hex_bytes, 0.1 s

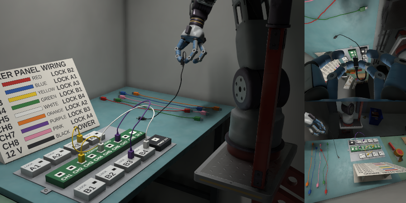R 139 283 1395, -28 89 -37, 76 -3 -65, 46, tips 18 -30 130, 18 32 130, -18 14 145, -18 -11 144. Base. Camera 533, 0 31 95, 100 -1 0

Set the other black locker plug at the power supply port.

7E18DE8CA80780A80CA22800800800800800800800800800800800800800800800
